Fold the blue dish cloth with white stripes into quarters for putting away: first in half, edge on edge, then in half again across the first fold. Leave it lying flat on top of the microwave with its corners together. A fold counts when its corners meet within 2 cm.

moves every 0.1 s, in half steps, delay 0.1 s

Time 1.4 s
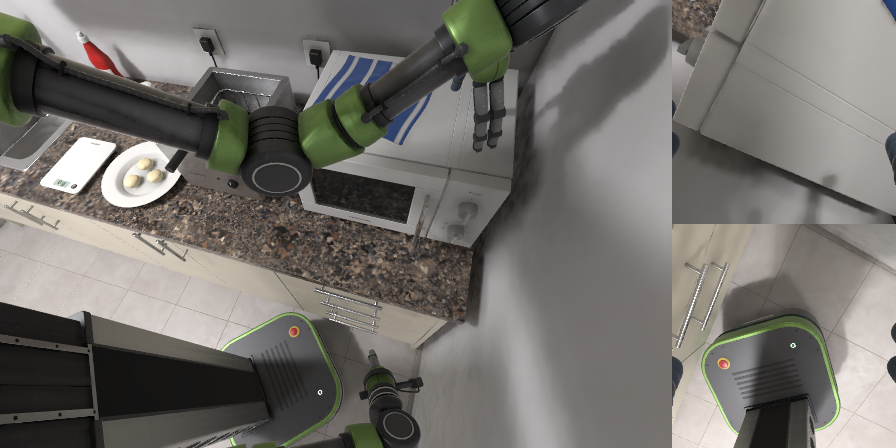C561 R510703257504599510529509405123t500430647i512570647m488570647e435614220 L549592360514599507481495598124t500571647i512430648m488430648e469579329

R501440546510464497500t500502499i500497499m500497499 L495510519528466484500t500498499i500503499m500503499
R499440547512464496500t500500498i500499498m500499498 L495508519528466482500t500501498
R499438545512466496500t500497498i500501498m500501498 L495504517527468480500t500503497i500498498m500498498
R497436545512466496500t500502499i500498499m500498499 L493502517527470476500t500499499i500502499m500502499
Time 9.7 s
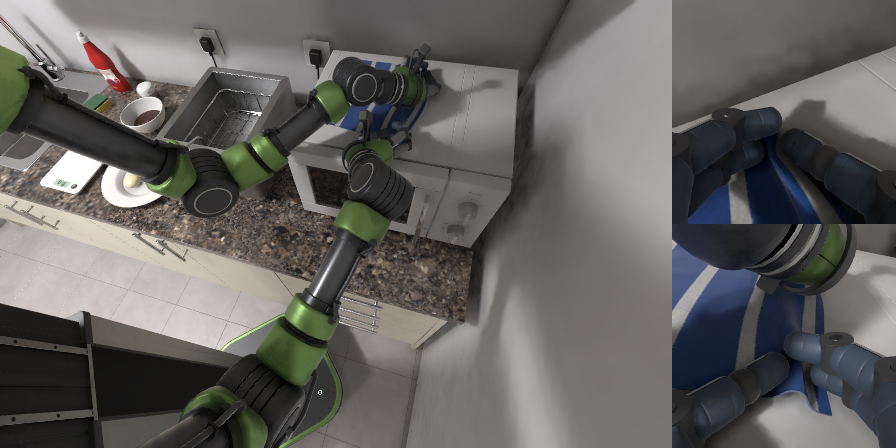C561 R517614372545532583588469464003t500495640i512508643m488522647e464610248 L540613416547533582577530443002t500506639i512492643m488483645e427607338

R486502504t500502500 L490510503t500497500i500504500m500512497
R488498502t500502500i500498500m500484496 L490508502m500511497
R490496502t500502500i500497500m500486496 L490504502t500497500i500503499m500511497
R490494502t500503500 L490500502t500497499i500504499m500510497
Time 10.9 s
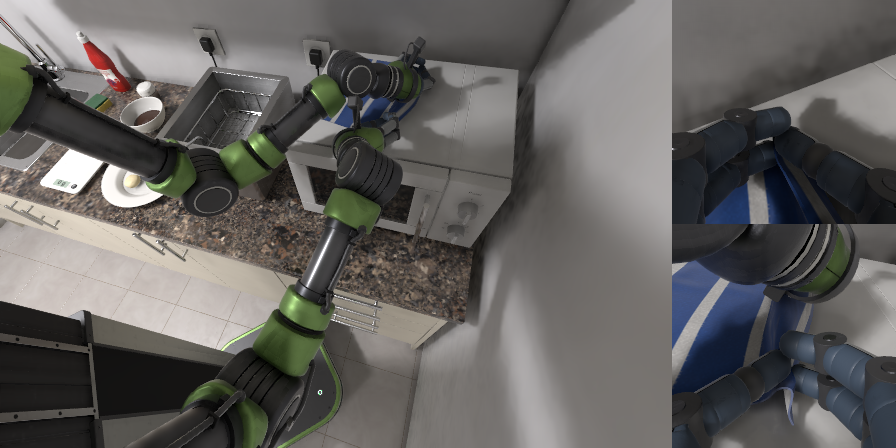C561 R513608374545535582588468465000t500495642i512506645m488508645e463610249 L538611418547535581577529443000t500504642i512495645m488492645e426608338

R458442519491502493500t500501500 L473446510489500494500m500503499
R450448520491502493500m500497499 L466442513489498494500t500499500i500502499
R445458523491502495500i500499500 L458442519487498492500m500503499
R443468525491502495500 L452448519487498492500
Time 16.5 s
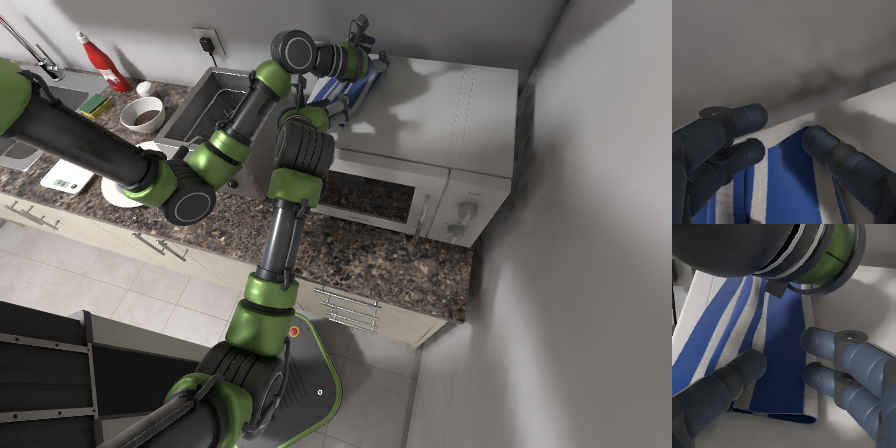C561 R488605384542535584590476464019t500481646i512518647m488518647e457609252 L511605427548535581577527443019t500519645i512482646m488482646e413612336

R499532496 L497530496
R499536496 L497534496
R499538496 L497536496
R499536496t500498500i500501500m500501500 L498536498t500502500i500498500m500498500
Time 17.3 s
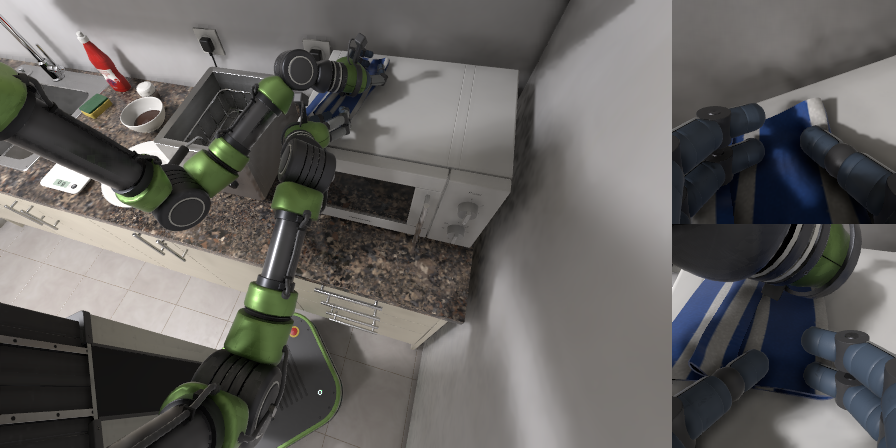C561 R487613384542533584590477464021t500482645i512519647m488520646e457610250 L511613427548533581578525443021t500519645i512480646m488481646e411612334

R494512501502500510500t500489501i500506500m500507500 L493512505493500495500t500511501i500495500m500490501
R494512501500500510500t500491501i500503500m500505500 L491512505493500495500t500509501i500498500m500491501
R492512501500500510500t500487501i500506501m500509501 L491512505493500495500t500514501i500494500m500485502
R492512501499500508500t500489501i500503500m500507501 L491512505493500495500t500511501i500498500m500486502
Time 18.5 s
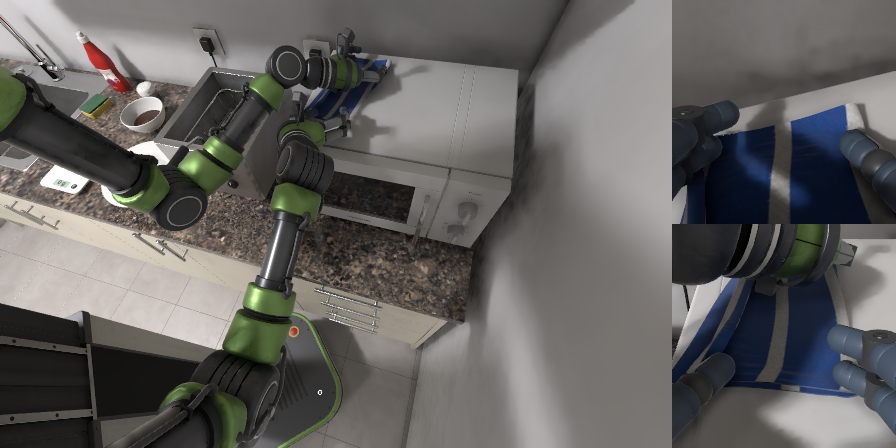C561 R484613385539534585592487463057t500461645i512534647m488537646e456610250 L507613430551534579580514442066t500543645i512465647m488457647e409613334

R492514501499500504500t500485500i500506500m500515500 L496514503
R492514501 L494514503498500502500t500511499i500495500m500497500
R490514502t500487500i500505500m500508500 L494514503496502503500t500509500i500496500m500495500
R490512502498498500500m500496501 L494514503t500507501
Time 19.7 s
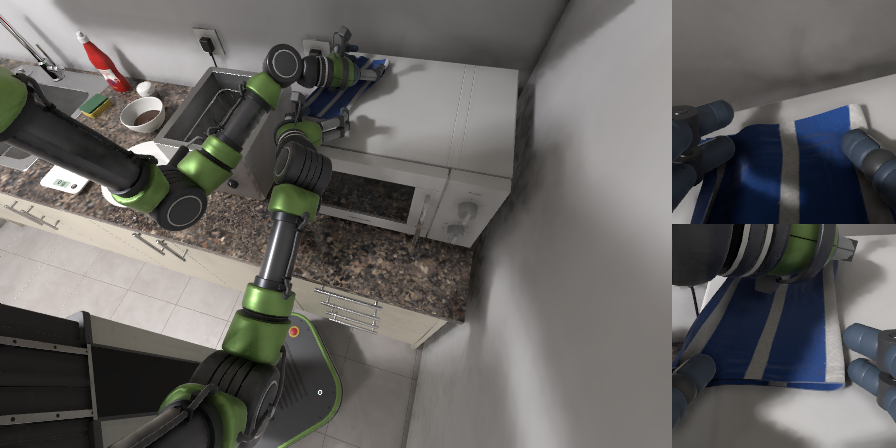C561 R482613386538534586592491463077t500450645i512543647m488546647e456610250 L506613431552534578580513441060t500541645i512464646m488464646e409613334

Rt500504500m500493499 Lt500495500i500505500m500511500
Ri500498500m500495500 Lt500498500m500510500
Rt500510500i500492500m500492500 Lm500509500
Rt500516499i500487499m500488499
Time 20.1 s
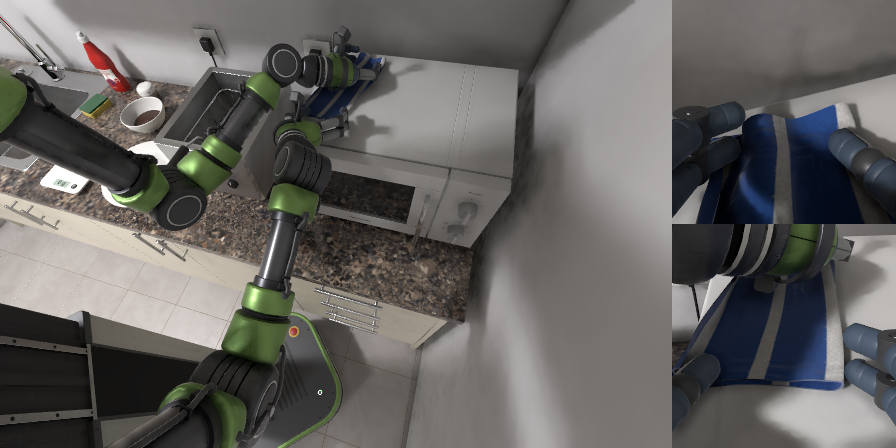C561 R482613386538534586592490463070t500455645i512540647m488544647e456610250 L505613431551534579580514442050t500535645i512470646m488467647e409613334

R498512500
R498512500i500492499m500488499
Ri500495500m500487500 Lt500501501m500507500
Rt500500501m500488499 Li500499501
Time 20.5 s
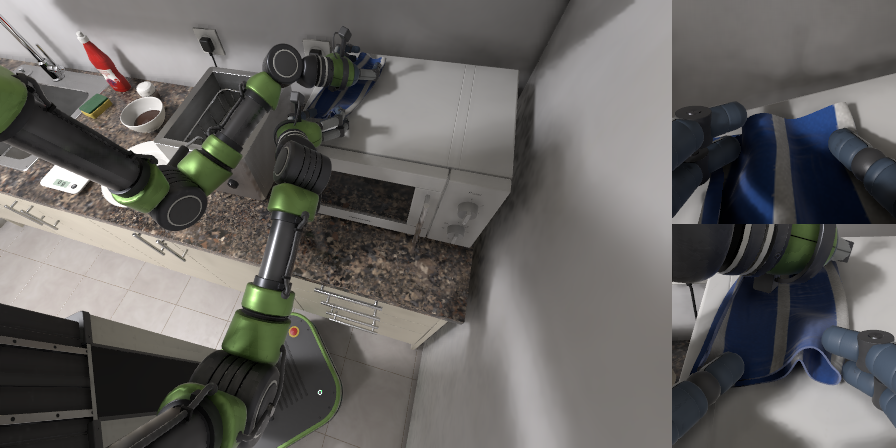C561 R483613386539534586592489463051t500468644i512529646m488542646e456610250 L506613431551534579580514442050t500535645i512470646m488467647e409613334

Ri500499501m500489500 Lt500502501
R496512501t500499501 Li500499500
R496512501499500504500t500498500i500501500 Lt500501500
R498510500496500501500i500501500m500490500 Lt500501500i500499500m500506500
R498506500493500493500t500497500i500504500m500493500 Lt500504500i500495500m500500499
R500504500491500483500t500495500i500508500m500496499 Lt500508500i500489500m500492500
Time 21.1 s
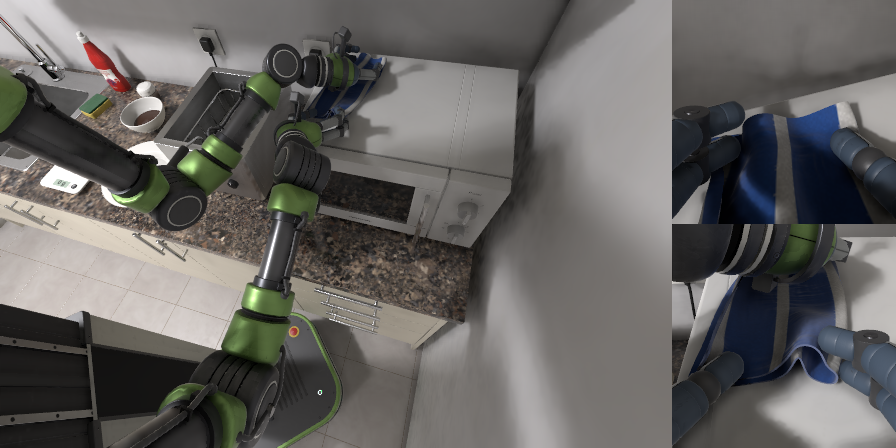C561 R483613386539534585592488463050t500467645i512528646m488540647e456610250 L506612431551534579580514442052t500537646i512469647m488467647e409613334

R502500498488500477500t500494500i500509500m500500499 Lt500509500i500487500m500488500
R505498495488500474500t500493501m500502500 Lt500509500i500490500m500487500
R506498497486500472500t500493501 Lt500508500m500489500
R506498497488500474500t500494501 Lt500509500i500496500m500491499
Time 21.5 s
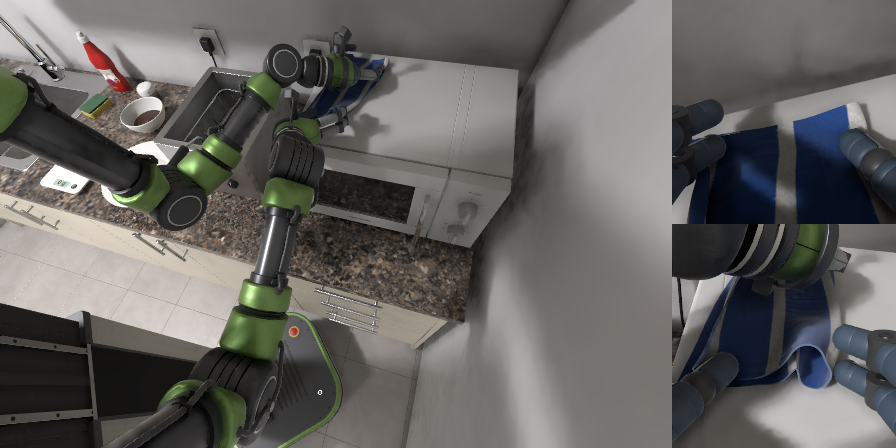C561 R483612385543533584590475464057t500463645i512537646m488537646e456610251 L506613431552535578580513441069t500542645i512456647m488457647e409613334

R504502497491500481500t500495501 L496514501498500500500t500510500m500492499
L496510503t500510499m500492499
L496506501496500501500t500510500
L500500500t500509499
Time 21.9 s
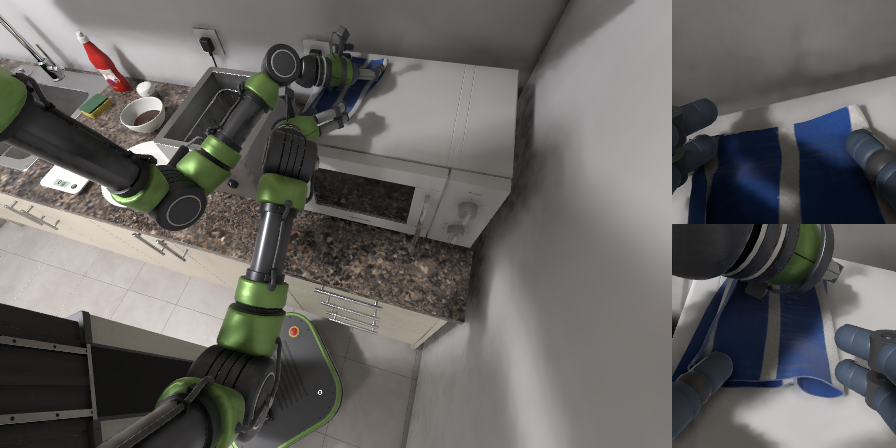C561 R484610385546532583587466465060t500460646i512538646m488538647e455610252 L505613431552534578580512441077t500547645i512453647m488452646e408613334

L500494498m500495500
L502492498
Lt500504500
Lt500493501i500504500m500506501
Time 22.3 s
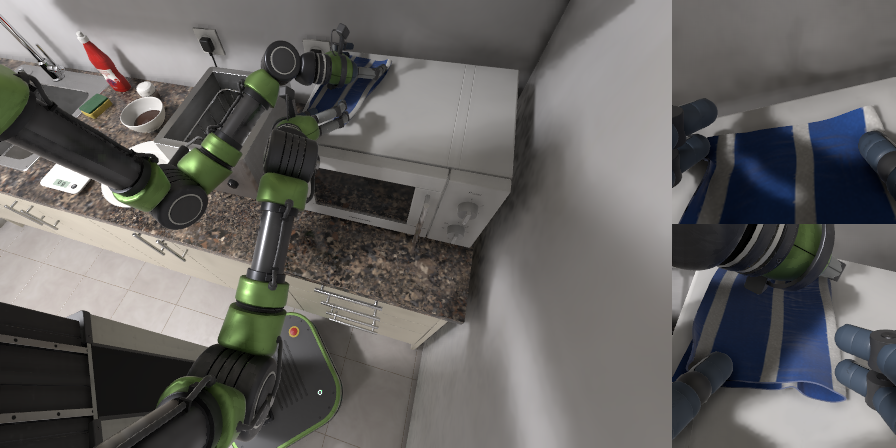C561 R484610385546532583587466465060t500460646i512538646m488538647e455610252 L505612431552536577580511441087t500554645i512453647m488448646e409613335

Lt500484501i500509500m500512501
Rt500498500 Lt500478499i500513499m500516500
Li500511499m500513499
Lt500490499i500509499m500510499
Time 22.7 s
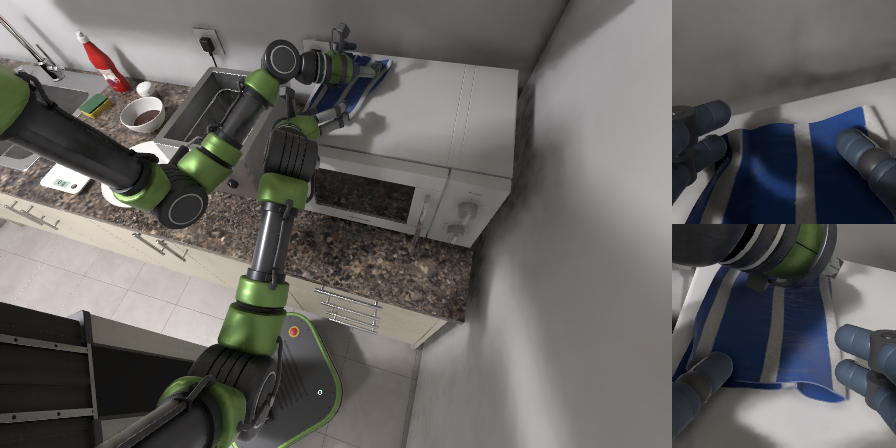C561 R484610386546532583587466465060t500461646i512538646m488538647e455610252 L505612431552536577580511441054t500534645i512465646m488463646e409613335

L500498498t500493499i500508499m500509499
Lt500512501i500490501m500492501
Lt500518501i500484501m500486501
hold
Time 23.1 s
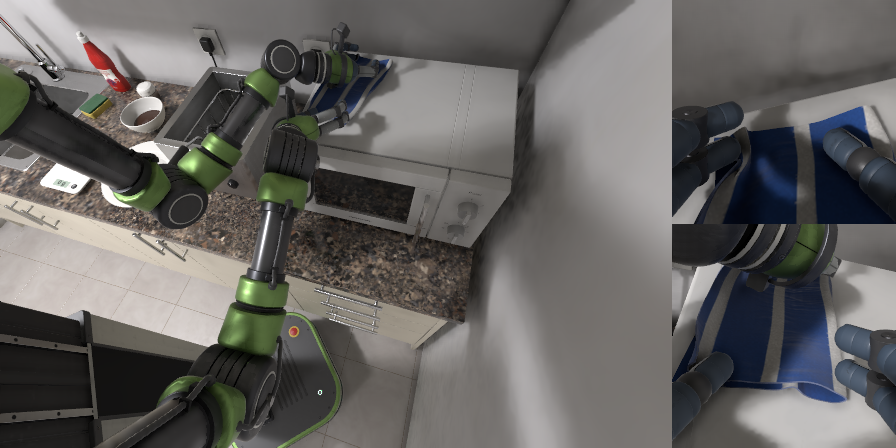C561 R484610386546532583587466465060t500461646i512538646m488538647e455610252 L505612431552536577580511441063t500540645i512461647m488460647e409613335

Li500492500
hold
R501508496t500501500i500498500m500498500 L500498498
R501502496t500503500m500497500 L500486498m500499500
R501496496t500501500m500498500 L500470498t500499500i500501500m500501500
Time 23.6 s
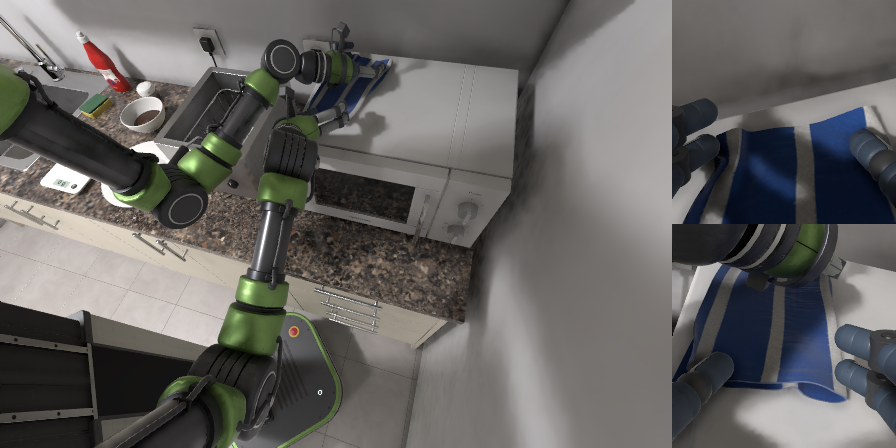C561 R484611386546532583587466465059t500461645i512537646m488538647e455610252 L505612431552536577580511441077t500548645i512453647m488454647e409613335

R497496507501496508500t500502500i500498500m500498500 L499454494502504500500
R491498522507494521500t500508499i500494500m500494499 L497444490502508500500t500497500i500502500m500502500
R491504522511492531500t500501500i500499500m500499500 L496450484502516502500t500496500i500502500m500502500
R494510513511496533500t500507499i500494499m500494499 L495462483502520502500t500498500
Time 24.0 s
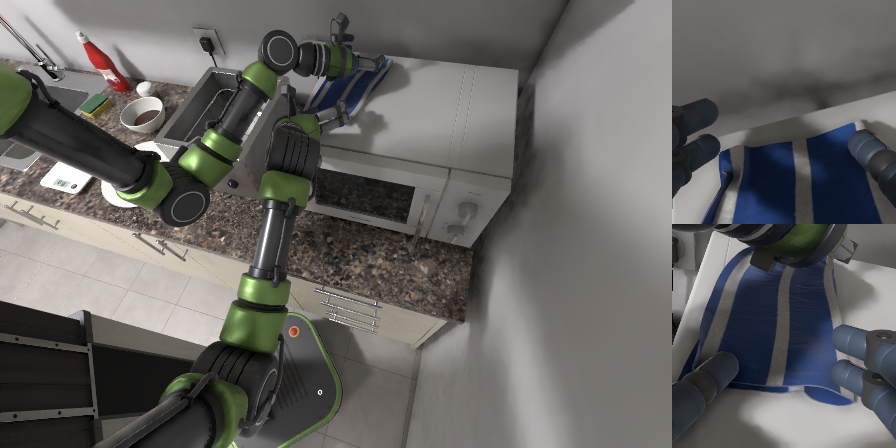C561 R483611388542534584590472466049t500467645i512533646m488533646e456609254 L505605431554536576578512439075t500546645i512455647m488455647e410612336

R498512502510498527500t500498500i500500501m500500501 L493476481504524501500m500500499
R502514498507500521500t500496500i500503500m500503500 L493482479504526501500t500495500i500504500m500504500
R499508496506500513500 L495486479504526501500t500498500i500502500m500502500
R495506497503500508500t500497501i500502500m500503500 L495488479503526504500t500495500i500505500m500505500
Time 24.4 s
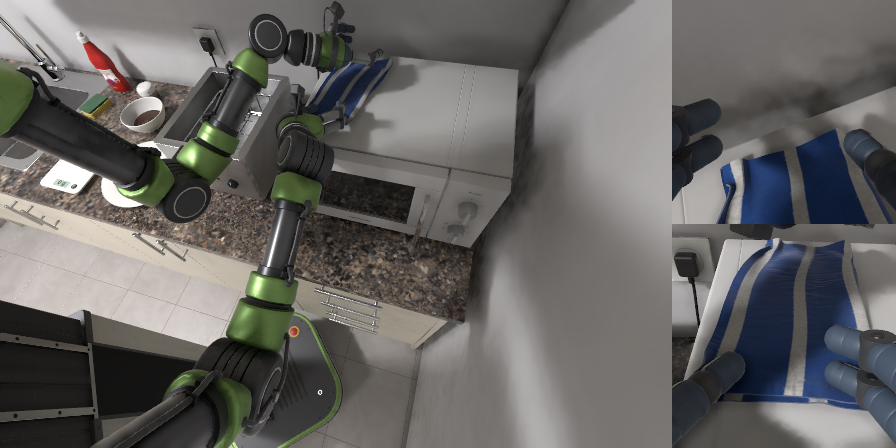C561 R483612389536535586593487466049t500467645i512533647m488532647e457609253 L505601428562535570571513431071t500544645i512456647m488456646e409612337

R494506499t500496500i500504500m500506500 L495490479503526504500t500495500i500505500m500505500
R492506499t500497500i500503500 L495490481503528504500t500495500i500505500m500505500
R492506499499500504500t500495500i500505500m500508500 L495490481504528501500t500495500i500505500m500505500
R492506499t500498500i500502500 L497490480504528501500t500495500i500505500m500505500
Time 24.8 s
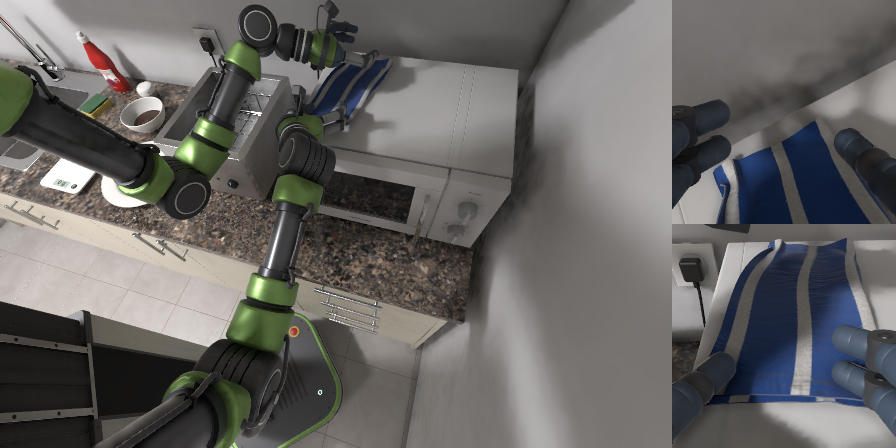C561 R482612389535535587594490466058t500462645i512537646m488537646e457609253 L504599425573535559557516420058t500538645i512462647m488462647e410611340

R492506499501500504500t500495500i500505500m500510500 L497492480502526502500t500495500i500505500m500505500
Rm500509500 L497492478502526502500t500495500i500505500m500505500
R495502497504500512500m500508501 L495494481502526502500t500495500i500505500m500505500
R499496496508500523500 L495494481504526501500t500495500i500505500m500505500
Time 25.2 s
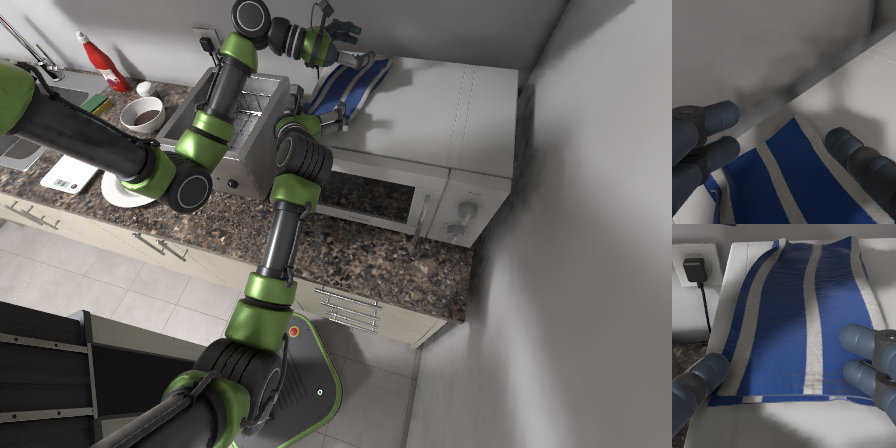C561 R481613390535535587594491466068t500457645i512541646m488544646e457609253 L504598422580535549546518413048t500532645i512467647m488467647e410611342

R503496495508500523500 L497494480504524501500t500495500i500505500m500505500
Rm500502500 L497496482503522504500t500496500i500505500m500505500
R501502496501498508500m500501500 L498498486502518502500t500499500i500501500m500501500
Rm500500501 L498498490500512502500t500494499i500505499m500505499
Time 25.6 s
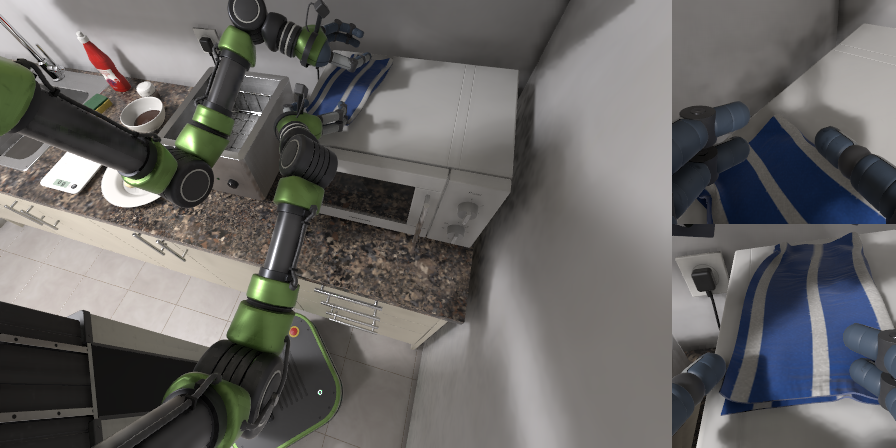C561 R481611390531535588594502466071t500456645i512542646m488547646e457609253 L503597419586535537532520407036t500526645i512473647m488474647e411610346

L499498492500508500500t500499500i500502500m500501500
Rm500499500 Lt500493498i500506499m500505499
Rm500498500 Lt500502500i500501500m500501500
R500506498
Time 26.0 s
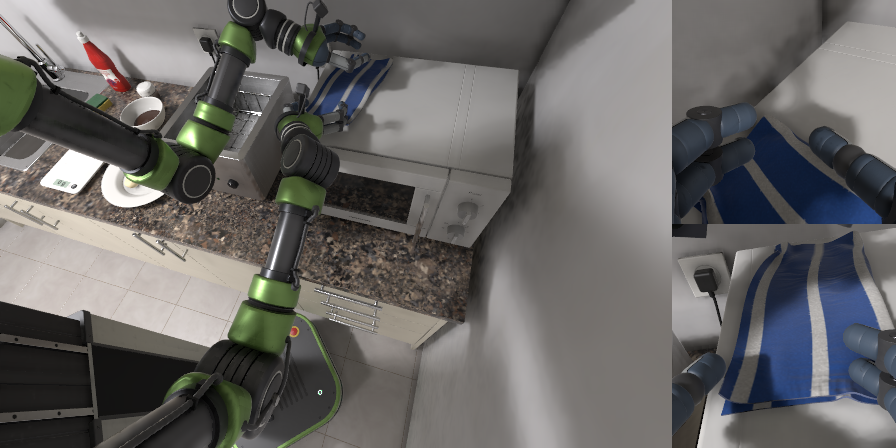C561 R481611390531535588594503466071t500456645i512542646m488546647e457609253 L503597418588535533528520406028t500522644i512477646m488477646e411610347

Rm500497500
Lt500501501
R501506496m500496500
R507506495
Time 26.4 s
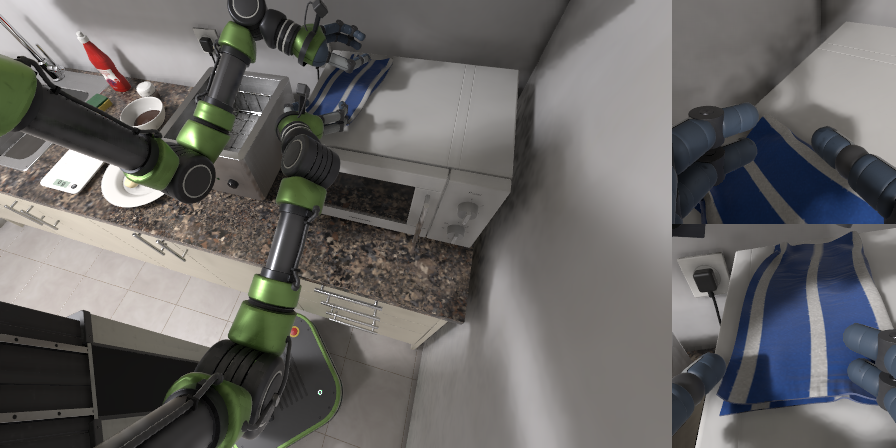C561 R481611390531535588594502466070t500456645i512542646m488545646e457609253 L503597418588535533528520406031t500525645i512477646m488477646e411610347

R519506493
R537506488m500497501
R550506484
R560506481m500502501
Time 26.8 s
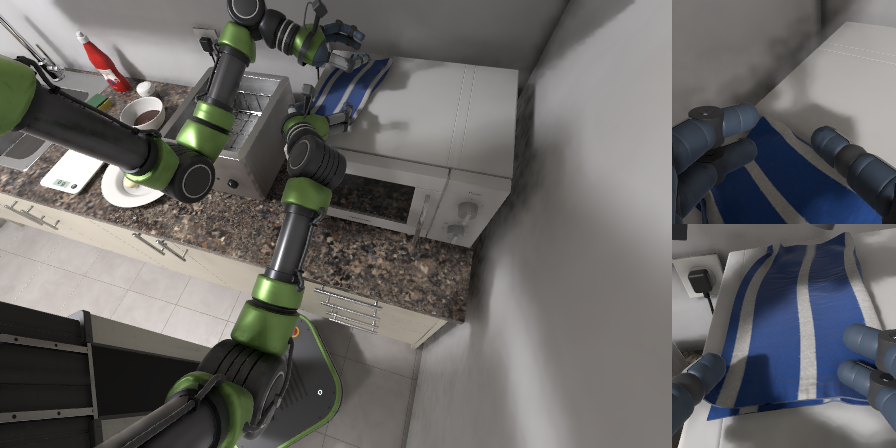C561 R486611389530535589594503467067t500456645i512542646m488538646e459609253 L503597418588535533528520406031t500525646i512477646m488477646e411610347

R564506480500498502500m500504501
R564506480m500506500
R564506482m500507500
R562506482498498502500m500508500
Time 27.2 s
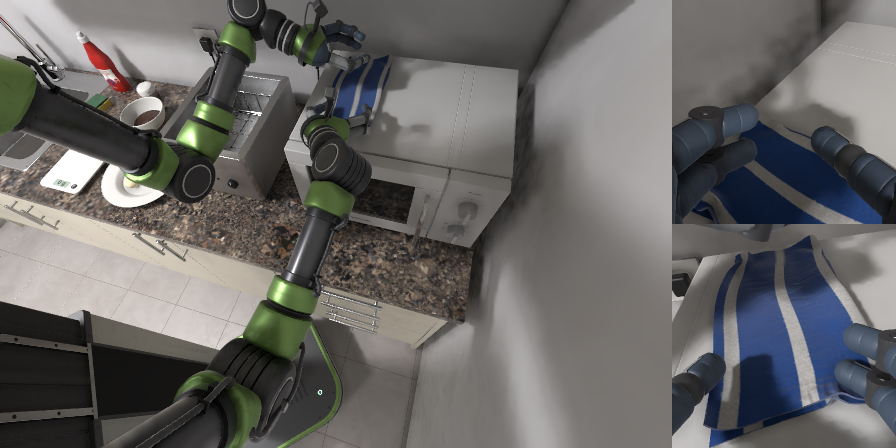C561 R496611386529535589595503468067t500456645i512542646m488539646e462609253 L503597418588535533528520406031t500525646i512477646m488477646e411610347

R564506480m500508500 L498498498
R564506480
R564506480500498500500m500507500
R564506480m500507501
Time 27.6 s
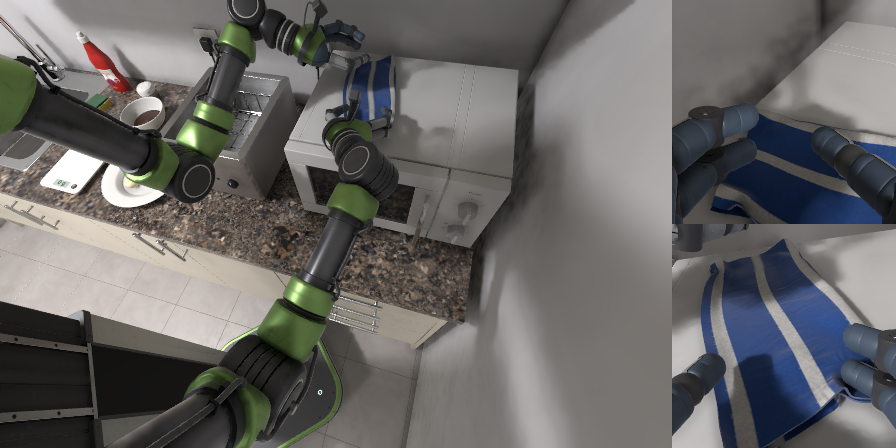C561 R506611383529535589595503468069t500456645i512542646m488542646e466608253 L503597418588535533528520406031t500525646i512477646m488477646e411610347

R558506481
R546506485
R533498489498500502500
R519482493
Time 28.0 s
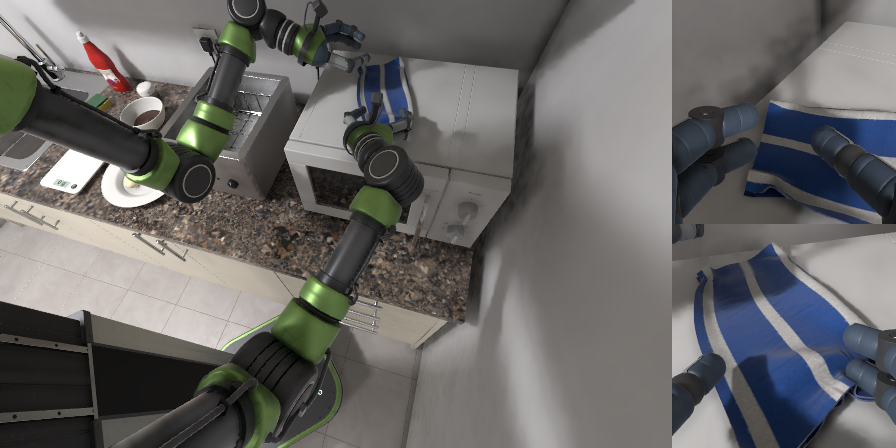C561 R514611381528535589595502469070t500456645i512542646m488545647e468607254 L503597418588535533528520406031t500525646i512477646m488477646e411610347

R510460486t500499500i500501500
R510438470498500502500
R514432445496500501500t500498500i500502500m500498499
R520440420494500501500m500497499
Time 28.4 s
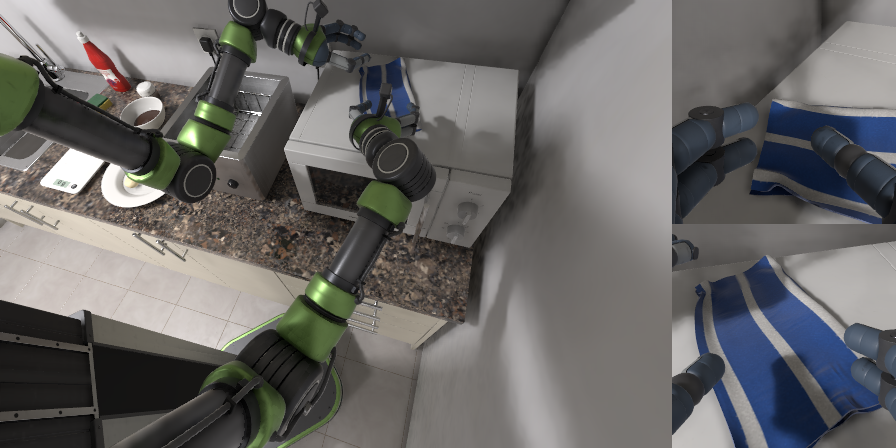C561 R517604377528537589595503469073t500455645i512543646m488547647e470607254 L503597418588535533528520406031t500525646i512477646m488477646e411610347

R524450403494500499500t500498500i500502500
R528460394494500499500
R530466392492500499500t500498500i500502500m500501500
R532470392492500501500
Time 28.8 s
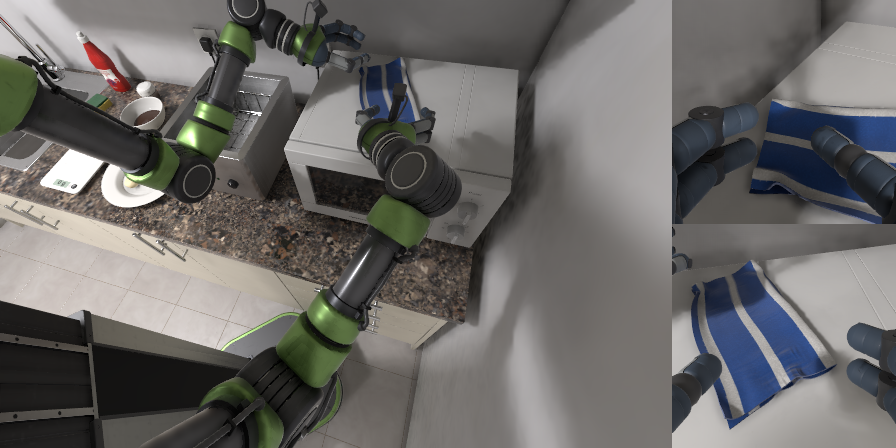C561 R521596361528540587595502469074t500454645i512545646m488545646e470609247 L503597418588535533528520406031t500525646i512477646m488477646e411610347

R530472392492500501500t500498500i500502500m500502500
R530474392492500501500
R528476394492500499500i500502500m500502500 L499498496
R528480403492500499500t500499500
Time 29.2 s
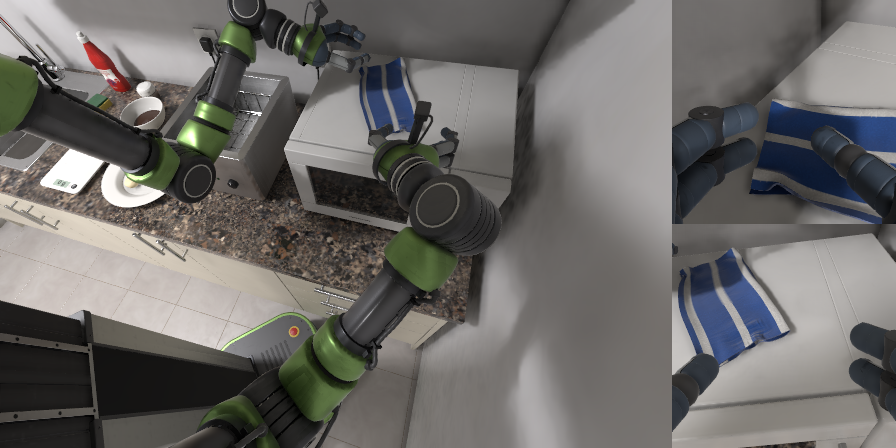C561 R526592344528544585595501469078t500452645i512547646m488547646e470610241 L503597418588535533528520406031t500525646i512477646m488477646e411610347

R523484415
R517490437496500501500
R510494460
R505498479498500500500
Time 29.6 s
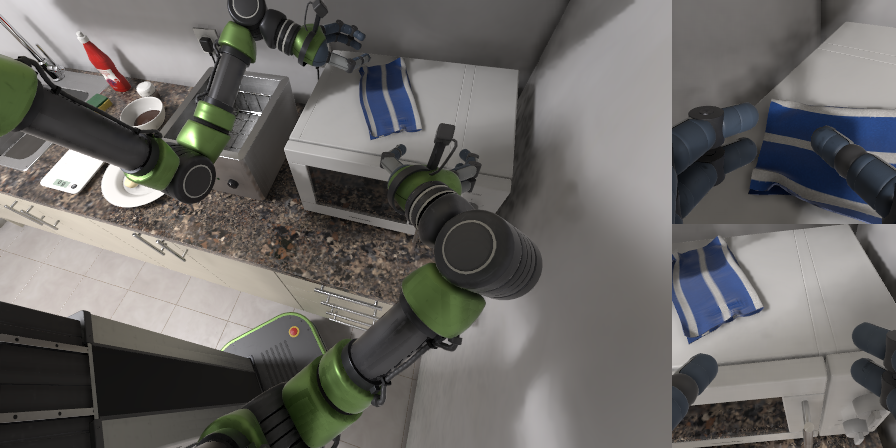C561 R529590332528546584595500469079t500451645i512548646m488547646e471611238 L503597418588535533528520406031t500525646i512477646m488477646e411610347

hold
hold
hold
L502498486
L505496469500502500500
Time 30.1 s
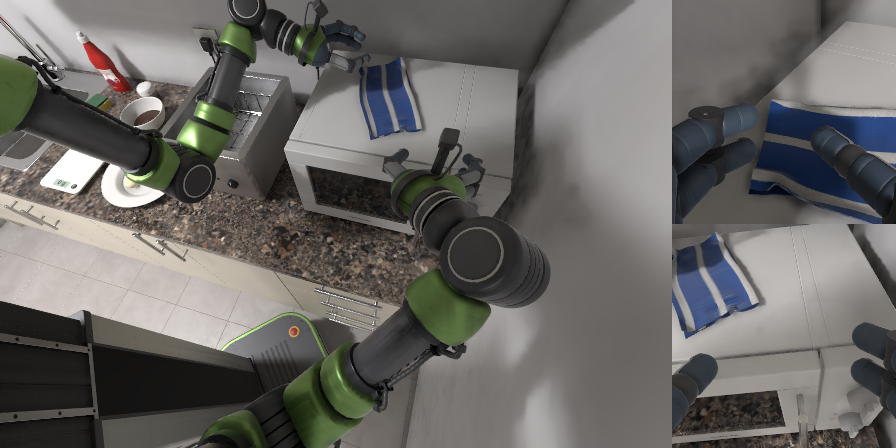C561 R529590331527547584595500469079t500451645i512548646m488547646e471611238 L503597418588535533528520406031t500525646i512477646m488477646e411610347

L513496441502506502500
R497498496 L517496416502508502500
L525496399502510500500
L530498390500510500500
